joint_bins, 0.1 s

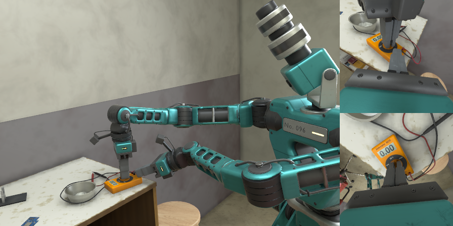R joints 84 43 -70 70 -100 103 29, 552 -316 41, 1 0 -100, -7 -100 0, 6. L joints 76 -19 -92 68 -166 51 74, 501 -307 40, 72 -58 -38, -63 -78 0, 0. Torso joints 12. Camera 717 588 439, -35 -91 -21, -93 36 -6

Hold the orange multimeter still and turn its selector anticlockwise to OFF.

129 127 127 126 129 128 99 1 128 128 128 128 128 128 128 1 128
